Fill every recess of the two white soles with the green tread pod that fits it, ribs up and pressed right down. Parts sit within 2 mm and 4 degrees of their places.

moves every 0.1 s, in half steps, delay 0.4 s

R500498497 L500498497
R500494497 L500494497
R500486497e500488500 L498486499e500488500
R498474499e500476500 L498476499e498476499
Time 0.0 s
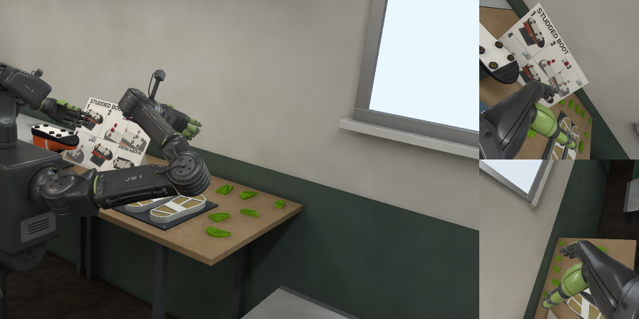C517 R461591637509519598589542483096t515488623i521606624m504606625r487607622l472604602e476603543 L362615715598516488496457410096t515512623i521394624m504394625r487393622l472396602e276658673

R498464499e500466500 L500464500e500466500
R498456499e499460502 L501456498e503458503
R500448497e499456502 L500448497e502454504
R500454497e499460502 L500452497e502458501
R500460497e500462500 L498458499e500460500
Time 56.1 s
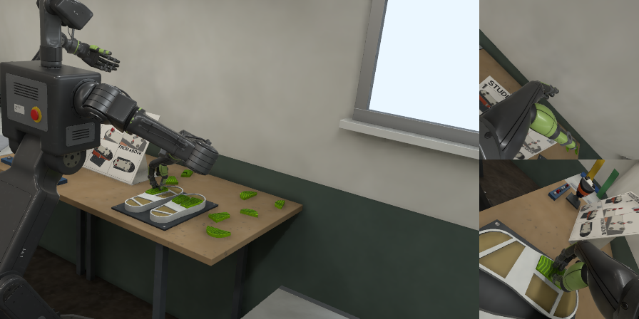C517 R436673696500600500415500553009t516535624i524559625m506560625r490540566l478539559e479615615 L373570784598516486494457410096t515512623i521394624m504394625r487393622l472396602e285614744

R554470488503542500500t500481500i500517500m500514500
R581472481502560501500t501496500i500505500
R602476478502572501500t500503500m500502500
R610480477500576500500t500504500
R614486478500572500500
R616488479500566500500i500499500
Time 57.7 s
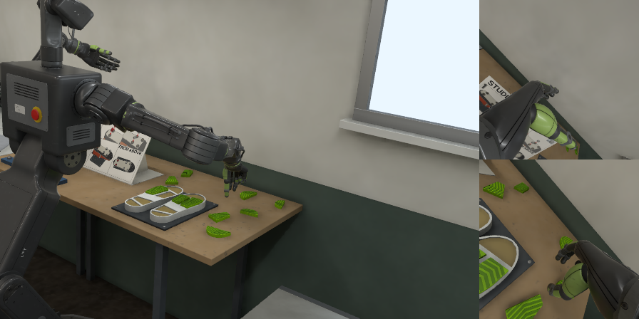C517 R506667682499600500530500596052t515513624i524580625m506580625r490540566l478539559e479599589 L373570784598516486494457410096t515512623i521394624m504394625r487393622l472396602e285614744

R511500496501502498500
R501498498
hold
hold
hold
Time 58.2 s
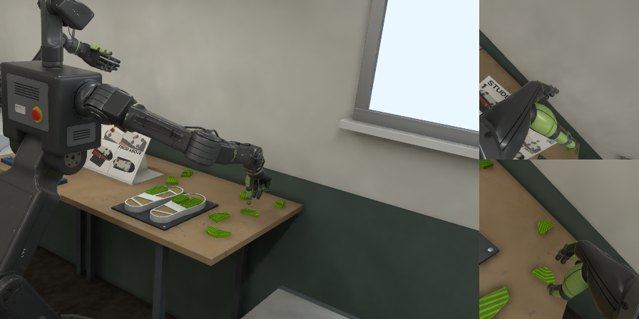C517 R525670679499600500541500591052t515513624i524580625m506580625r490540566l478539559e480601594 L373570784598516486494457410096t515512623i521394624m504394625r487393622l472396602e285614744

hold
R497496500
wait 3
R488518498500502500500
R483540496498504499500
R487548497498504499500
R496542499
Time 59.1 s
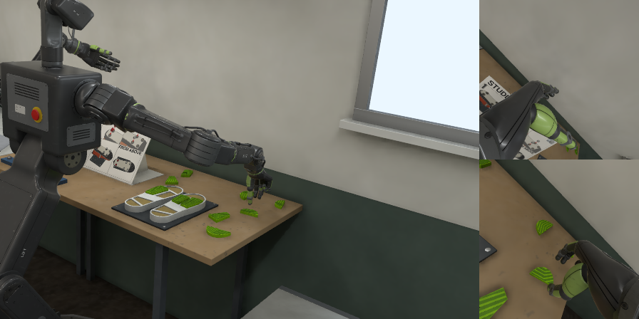C517 R525670679500600500541500591052t515513624i524580625m506580625r490540566l478539559e480601594 L373570784598516486494457410096t515512623i521394624m504394625r487393622l472396602e285614744

R498534499
R498520499
hold
R498500499
hold
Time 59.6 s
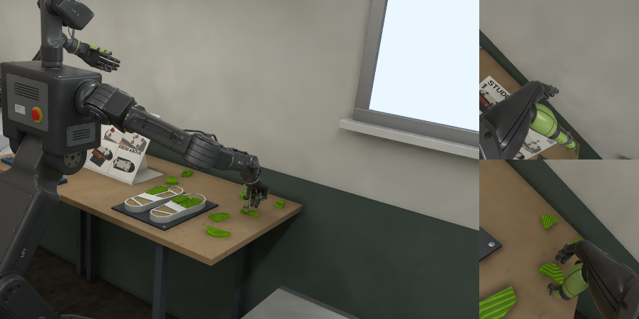C517 R523680679500600500543500590052t515513624i524580625m506580625r490540566l478539559e480605595 L373570784598516486494457410096t515512623i521394624m504394625r487393622l472396602e285614744

hold
R503496497t500506500i500494500m500494500
R504494498t500512500i500488500m500488500
Rt500512500i500488500m500488500
R498496499t500511500i500489500m500489500
R498496499t500503500i500496500m500495500
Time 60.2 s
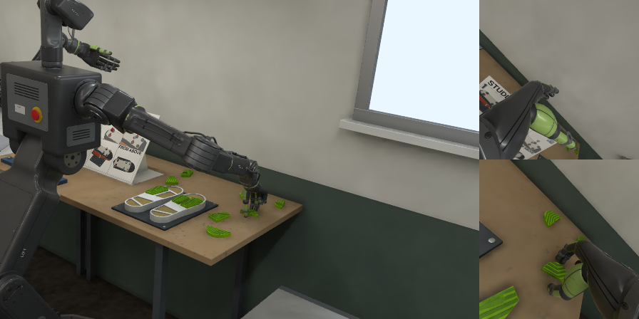C517 R523683679500600499543500590052t515513624i524580625m506580625r490540566l478539559e479606596 L373570784598516486494457410096t515512623i521394624m504394625r487393622l472396602e285614744

R498490499t500502499i499500500m500499499
R498474499t501510497i499498499m500497498r500500498l501500498
R498456499t502517495i499494498m500494497r500500497
R498444499i499493498m500493497l501500497
R498442499t501516496i499491498m500491497r500500497
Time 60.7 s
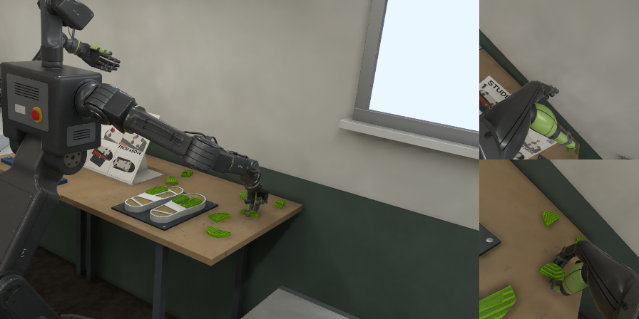C517 R524682679500600499543500590029t515523625i524567626m506567626r490540566l478539559e479606596 L373570784598516486494457410096t515512623i521394624m504394625r487393622l472396602e285614744

R497462500r500500497l500500498
Rr500500497l500500498
Rr500500497l500501498
R498498499
R494496498500498500500r500501497l500501498
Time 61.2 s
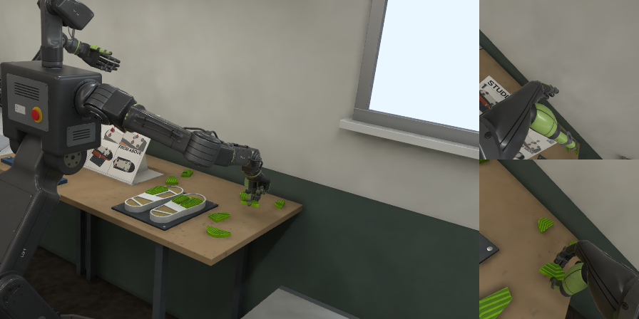C517 R524671679500600500544500590027t516526624i524568625m507568625r490540563l479539556e480601593 L373570784598516486494457410096t515512623i521394624m504394625r487393622l472396602e285614744

R478494495500484500500
R457490493501470498500
R435488488501454498500t500516496r499501499l500501498
R417486484500440500500
R406484485499430502500
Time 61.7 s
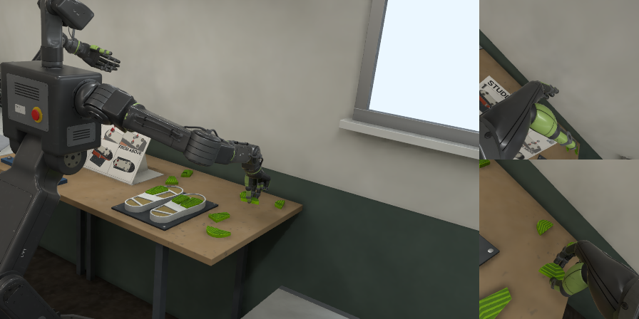C517 R524670679500600499543501590027t516525624i524568625m507567625r490540559l479541553e480600592 L373570784598516486494457410096t515512623i521394624m504394625r487393622l472396602e285614744

R398486483499424502500r500502499
R395488483500422500500
R395490483500422500500
R394490480500422500500e504500508
R394494480499422502500
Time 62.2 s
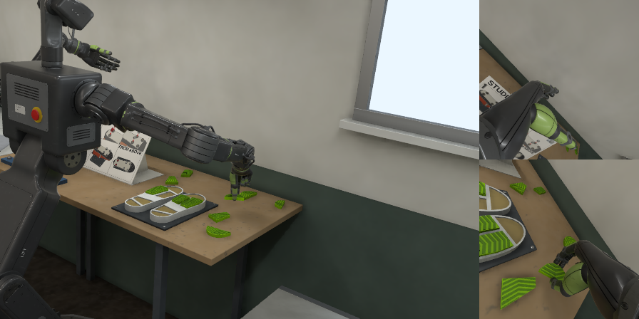C517 R505667676501600500497500600027t515525624i524568625m507567625r490541557l478542551e479597586 L373570784598516486494457410096t515512623i521394624m504394625r487393622l472396602e285614744

R396496481499424502500
R395500483497424500500
R393504482498422499500
R393506482500422500500
R393508482499422502500
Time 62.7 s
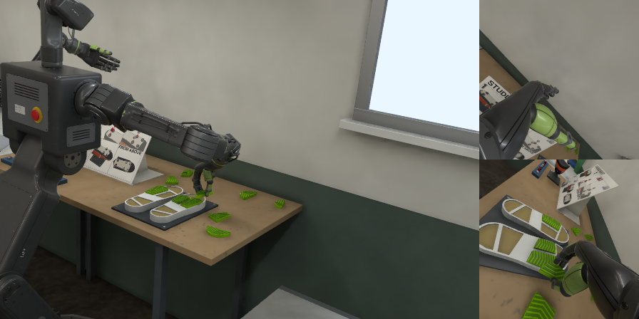C517 R476665671501600501430500571027t515525624i524568625m507567625r490543556l478542551e479596586 L373570784598516486494457410096t515512623i521394624m504394625r487393622l472396602e285614744

R398510483498424499500
R396512481498424499500
R399514481498428499500e492548579
R413512485500438500500
R432508488500450500500
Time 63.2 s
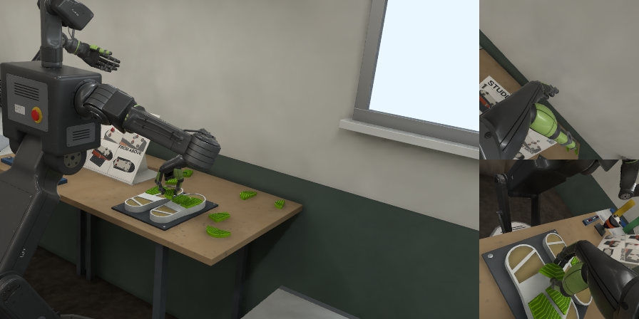C517 R447666667500600501400500505027t515525624i524567625m507567625r490543556l478542551e480605596 L373570784598516486494457410096t515512623i521394624m504394625r487393622l472396602e285614744

R451506490500466500500
R471504494500480500500
R487500494499490502500
hold
hold
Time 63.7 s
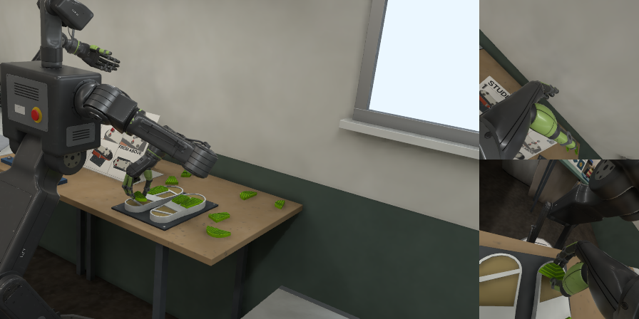C517 R423669663501600501417501445027t515525624i524567625m507567625r490543556l478542551e477618615 L373571784598516486494457410096t515512623i521394624m504394625r487393622l472396602e285614744

R501500498
Rt502516496m499491497
hold
hold
hold
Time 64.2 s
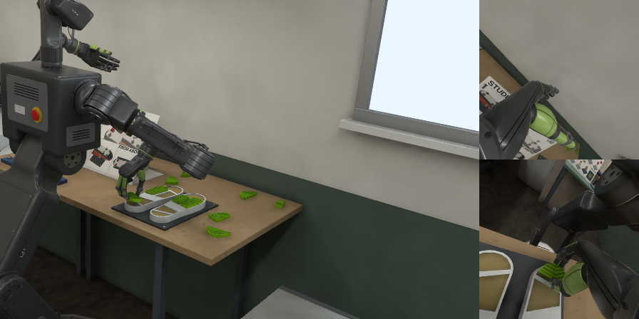C517 R419670662500600500423500437027t515525624i524567625m507567625r490543556l478542551e476620619 L373570784598516486494457410096t515512623i521394624m504394625r487393622l472396602e285614744

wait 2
R501500496
hold
R500498497
hold
R502502501498500499500
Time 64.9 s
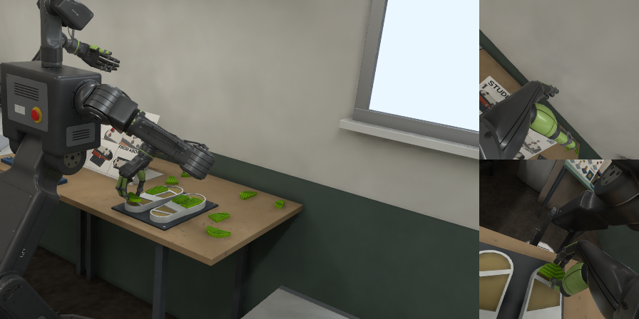C517 R419670662500600500422500437027t515525624i524567625m506567625r490543556l478542551e476620619 L373570784598516486494457410096t515512623i521394624m504394625r487393622l472396602e285614744

R503510505497500497500
R503514505
R499514502
R494512498500500500500
R494508498
R496506499
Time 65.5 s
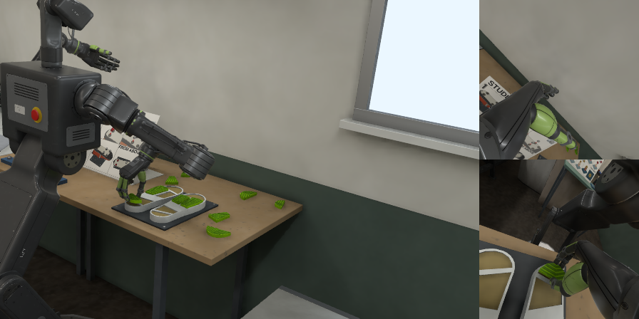C517 R420672663501600499422500437027t515525624i524567625m506567625r490543556l478542551e476621620 L373570784598516486494457410096t515512623i521394624m504394625r487393622l472396602e285614744

R498504499
R500504497
Rt500516496m500492498
hold
hold
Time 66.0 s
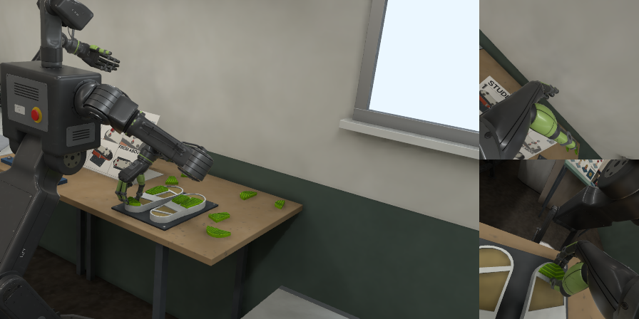C517 R418675663501600499422500437027t515525624i524567625m506567625r490543556l478542551e475622621 L373570784598516486494457410096t515512623i521394624m504394625r487393622l472396602e285614744

R501502498t500508498i500496499m500496499
Rt500501500i500501500m499500500
R501500498t500498500i500502500m500502500
R500496497t500496500i500504500m500505500
R500482497t500495500i500506500m500507500r500499502l500499501
R500470497500500500500t500497500m500506500r500497503l501498505
R500478497r500499505l500499504
Rr500499503l501498504
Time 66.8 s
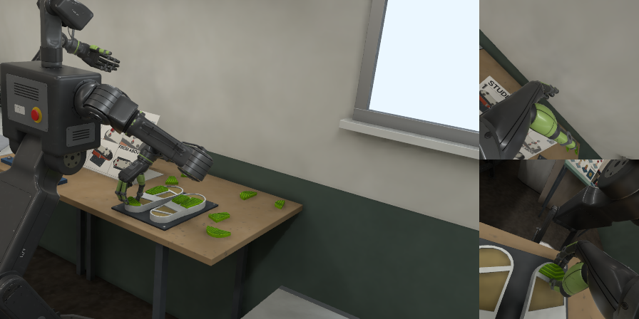C517 R419675663501600499422500437030t515523624i524568625m506567625r490543556l478542551e475622621 L373571784598516486494457410096t515512623i521394624m504394625r487393622l472396602e285614744

Rr500500502l500499504
Rr500500502l501499504
Rt500505500i500495500m500496500r500499505l500500503
R501498498
R504496498i500495500m500496500
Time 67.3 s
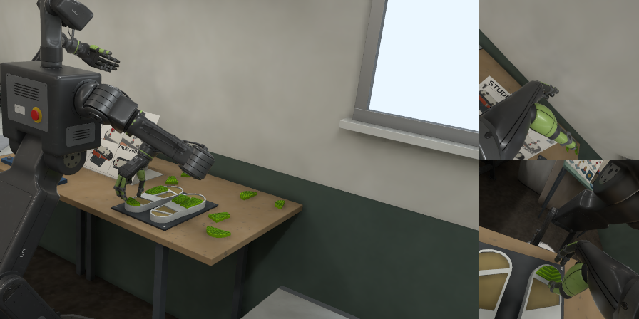C517 R418671663501600498422500437040t515519624i524574625m506575625r490541561l478540555e476621621 L373570784598516486494457410096t515512623i521394624m504394625r487393622l472396602e285614744

R506498499502500501500t500504500i500495500m500496500
R506500499i500495500m500496500
R507500498502500501500t500504500i500495500m500496500
R505500497t500504500i500495500m500496500
R503502497t500504500i500495500m500496500
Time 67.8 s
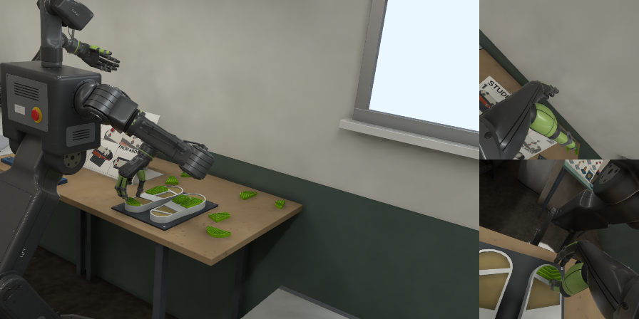C517 R419670663501600498422500437032t515524624i524570625m506571625r490540566l478539559e476621621 L373570784598516486494457410096t515512623i521394624m504394625r487393622l472396602e285614744

R501506498t500504500i500495500m500496500
R501510498t499504500i500495500m500496500
R500514497t499504500i500496500m500496500
R500512497t500504500i500497500m500496500
R503510500t500504500m500496500
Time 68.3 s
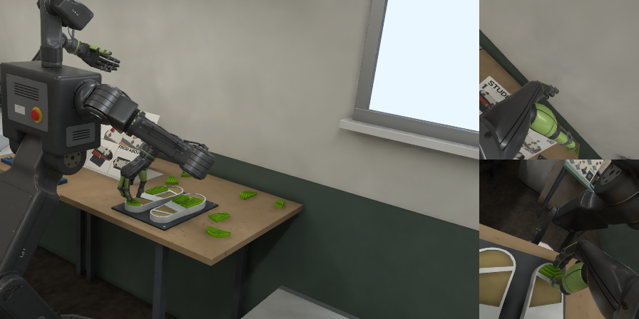C517 R420671663500600499422500437019t516529624i524562625m506565625r490540566l478539559e476620620 L373570784598516486494457410096t515512623i521394624m504394625r487393622l472396602e285614744

Rt500501500m501500500
R504510501t501507498i499497499m500498499r500501499
Ri499496499m500497499r500501498l501501498
Rm500497499r500500497
R503508503503502500500i500497500m500499500r500500498
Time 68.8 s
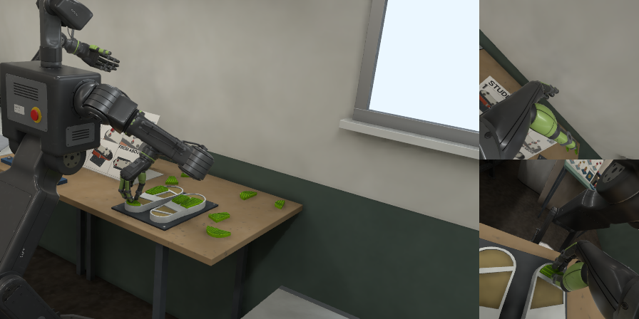C517 R420673663499600499423499437007t515535624i524555625m506558625r490540566l478539559e476621620 L372570784598516486494457410096t515512623i521394624m504394625r487393622l472396602e285614744

R505494512503508500500t500494501i501508502m500510502
R510480526501518498500t499472503i503528503m500528503r500500502l500499501
R515472551500538500500t499458502i503542500m500539501l500500502
R522472578500558500500t500465500i500533499m500529500r500500502l500500502
R526476594500570500500t500480498i497519497m500518498l500500501
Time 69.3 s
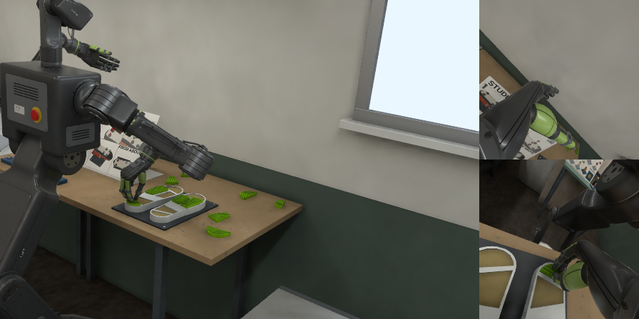C517 R420673663499600499422499437002t516538623i523554625m506556624r490540563l479540557e476621620 L372571784598516486494457410096t515512623i521394624m504394625r487393622l472396602e286614744

R528480601503576500500r500500501
R530484602503578500500i499503499
R531488604502578501500e499496523
R530492605502578501500
R530498605503578500500
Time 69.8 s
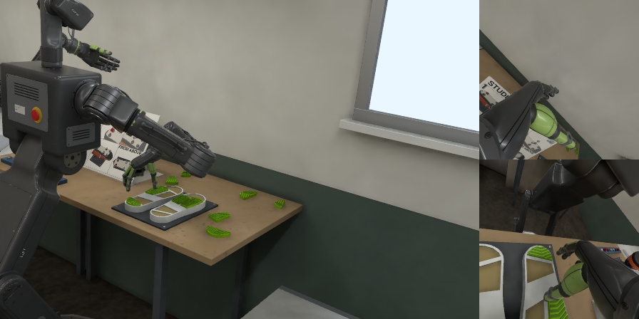C517 R425667680500600499403500474085t515496625i525597626m506596626r490540565l479539559e476620623 L373570784598516486494457410096t515512623i521394624m504394625r487393622l472396602e285614744

R529502607503578500500
R529506607501578498500
R528510604501578498500
R528514601503576500500
R524514587503566500500
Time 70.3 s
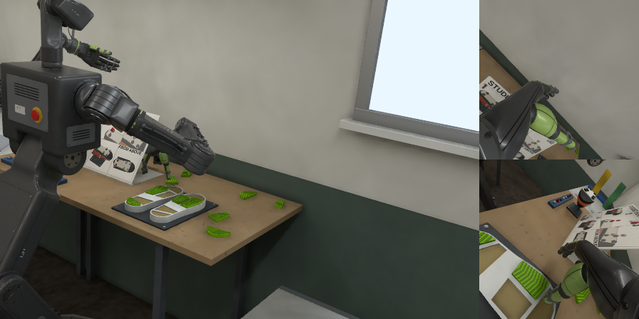C517 R434665710499600499412500547090t515494625i524600625m506599625r490540566l479539559e475620630 L373570784598516486494457410096t515512623i521394624m504394625r487393622l472396602e285614744

R518512569503552500500
R513506547503536497500
R507502526503522497500
R504502511501510498500
hold
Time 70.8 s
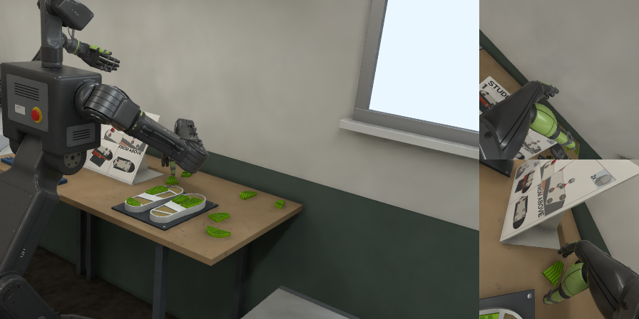C517 R442669738499600499463501593090t515494625i524600625m506599625r490540566l479539559e469624643 L373571784598516486494457410096t515512623i521394624m504394625r487393622l472396602e285614744

hold
hold
hold
hold
hold
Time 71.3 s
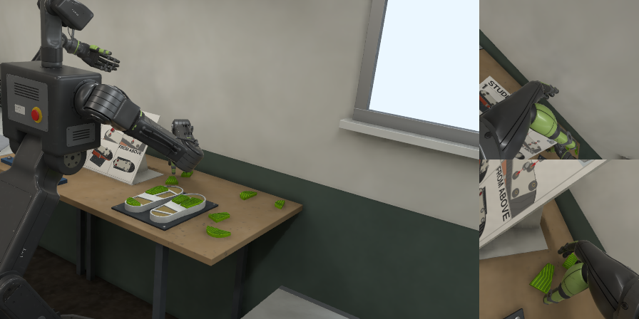C517 R444670746500600500482500598090t515494625i524600625m506599625r490540566l479539559e465625648 L373570784598516486494457410096t515512623i521394624m504394625r487393622l472396602e285614744

R501520493
R503542490500502500500
R502548491
R501544496
R501532498
R500520497
R500508497
hold
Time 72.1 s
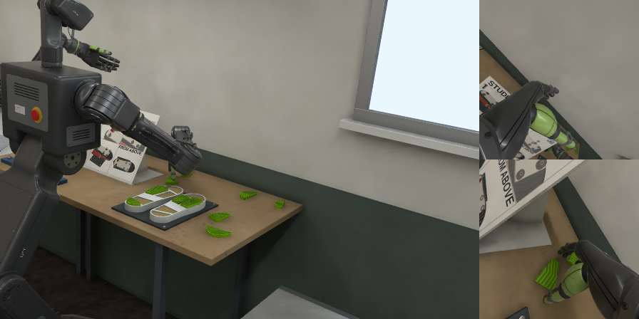C517 R444678745500600500482500598090t515494625i524600625m506599625r490540566l479539559e464628647 L373571784598516486494457410096t515512623i521394624m504394625r487393622l472396602e285614744

R500500497
hold
Rt500505499i500493500m500494500
R500496497t500511499i500487500m500487500
R500494497t500511500i500488500
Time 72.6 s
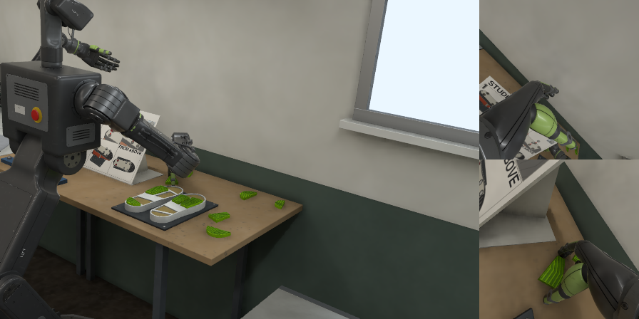C517 R444683745500600500482500598090t515494625i524600625m506599625r490540566l479539559e463630647 L372570784598516486494457410096t515512623i521394624m504394625r487393622l472396602e285614744

Rt500511500i500495500m500489500
Ri500496500m500497500r500500499
R501494498t501514500i499494500m500495500r500500497l500500497
R500490497t501518499i499491500m500492499l501500497
R500474497r500500497
R501458498t500518499i500489500m500490499r500500497l501501498
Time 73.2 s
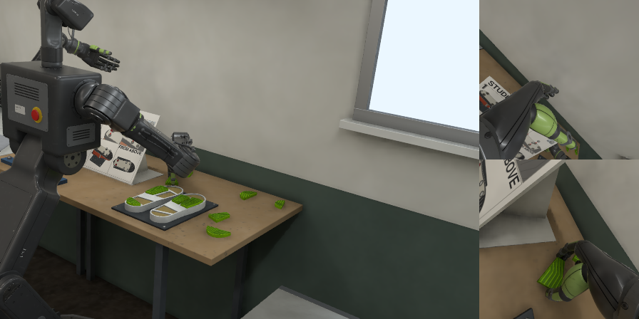C517 R444683744500600500482500598068t515505624i524587625m506587625r490540566l479539559e463629647 L373571784598516486494457410096t515512623i521394624m504394625r487393622l472396602e285614744

R501444498l500500498
R500442497r500500497l500500498
R500462497i499490500r500500497l500500498
hold
Rt501518499r500501498l500501498
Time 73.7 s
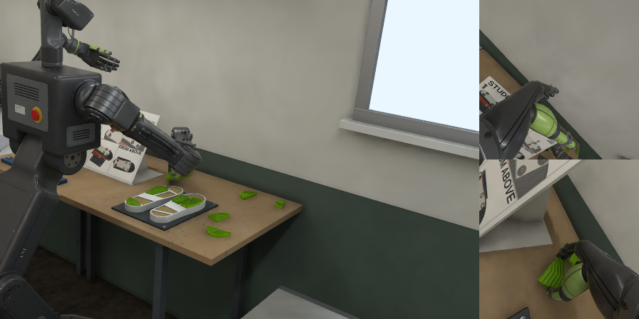C517 R444676745500600500482500598065t515507624i524586625m506587625r490540561l479540556e464628647 L373570784598516486494457410096t515512623i521394624m504394625r487393622l472396602e285614744

hold
R499496494500498500500
R496492476500488500500r499501499l500501499
R491488454501478498500e522490467
R486484432501468498500e531486450
R483482414500460500500r500501499
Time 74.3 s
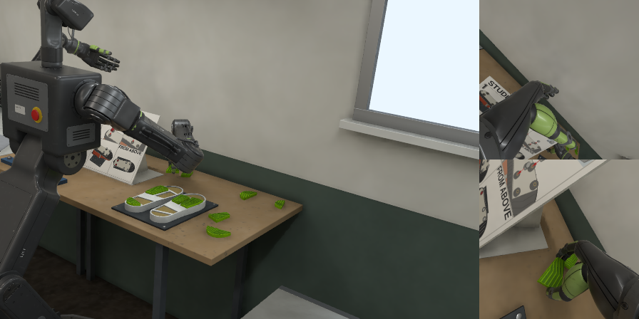C517 R444670745500600500482500598065t515506624i524586626m506587625r491541558l479541552e466625647 L373571784598516486494457410096t515512623i521394624m504394625r487393622l472396602e285614744

R479484400499456502500
R477486393499458502500
R478488388500460500500
R478494388500462500500
R475502389499466502500
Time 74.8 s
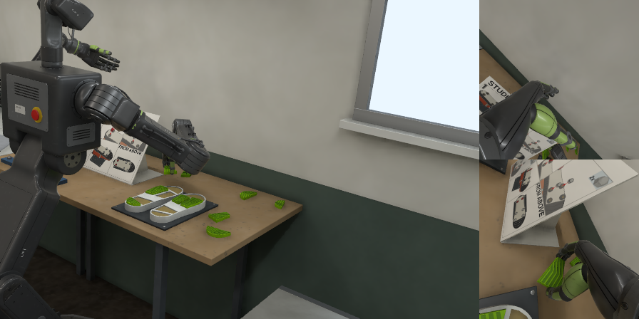C517 R441667731501600500460500591065t515506624i524586626m506587625r490542557l478542551e472623636 L373570784598516485494457410096t515512623i521394624m504394625r487393622l472396602e285614744

R475508389497472500500
R478514388497478500500
R479516394499482502500
R480516408499486502500
R483514426500490500500
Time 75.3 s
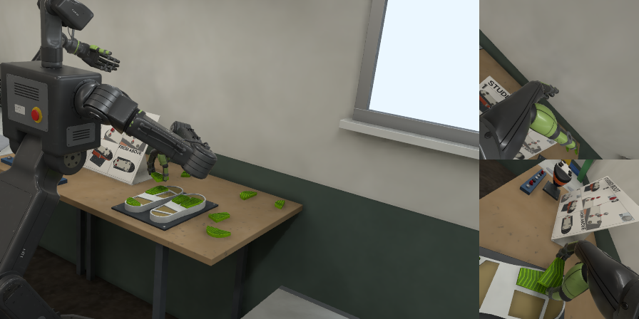C517 R434665701500600501429500571065t515506624i524586626m506587625r490542556l478542551e477618614 L373570784598516485494457410096t515512623i521394624m504394625r487393622l472396602e285614744

R488510451
R493506471497498500500
hold
hold
R500498497
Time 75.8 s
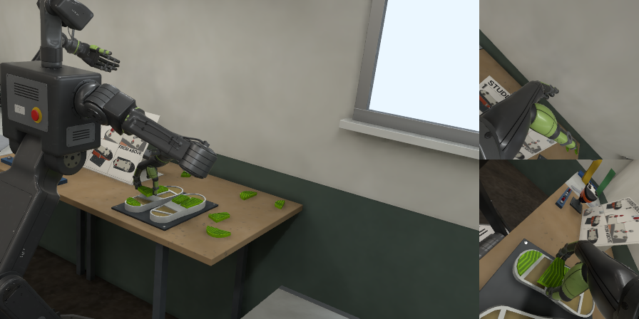C517 R428669674500600501419500559065t515506624i524586626m506587625r490542556l478542551e478610594 L373570784598516486494457410096t515512623i521394624m504394625r487393622l472396602e285614744

hold
hold
hold
R494502498499500502500t502519499r500501499
R491506498
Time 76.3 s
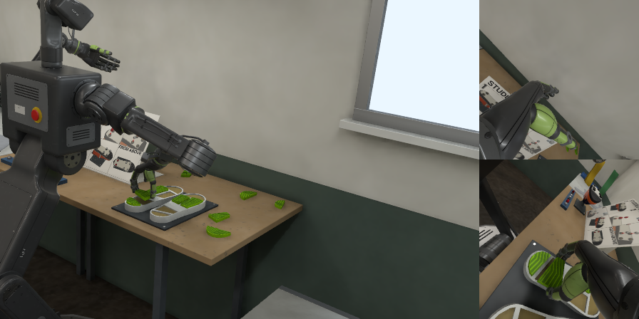C517 R427670671500600499419500558065t515506624i524586626m506587625r490542556l478542551e477608592 L373570784598516486494457410096t515512623i521394624m504394625r487393622l472396602e286614744

R493512499499500502500
R495518503
R496516505
R497510503
R499504502
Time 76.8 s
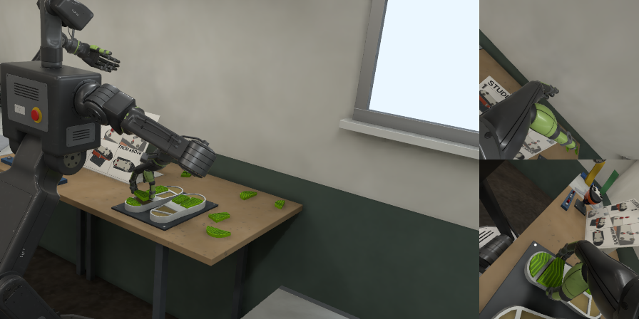C517 R426671671499600499419500558065t515506624i524586626m506587625r490543556l478542551e477609592 L373570784598516486494457410096t515512623i521394624m504394625r487393622l472396602e285614744

R500502500
hold
hold
hold
Rt500509500i500495500m500495500
